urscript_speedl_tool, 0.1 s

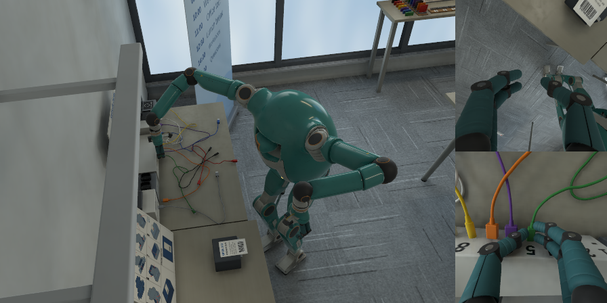R -437 1515 1596, 1 100 -6, 29 -6 -96, 6, tips 0 -12 145, 12 11 147, -12 11 147. L 201 1326 945, -4 100 4, -62 -5 79, 30, tips 0 24 145, 12 -23 146, -12 -23 146. Base. Camera 2312, -3 69 73, 100 5 0

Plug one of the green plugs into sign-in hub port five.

speedl(in_tool([0.000, 0.000, 0.000, 0.00, 0.00, 0.00]), a=5) # right
rq_move(255) # right
set_thumb([0.000, 0.000, 0.000]) # right
set_index([0.000, 0.000, 0.000]) # right
set_middle([0.000, 0.000, 0.000]) # right
speedl(in_tool([0.000, 0.000, 0.000, 0.00, 0.00, 0.00]), a=5) # left
rq_move(194) # left
set_thumb([0.000, 0.000, 0.000]) # left
set_index([0.000, 0.000, 0.000]) # left
set_middle([0.000, 0.000, 0.000]) # left
set_base([0.000, 0.000, 0.00])
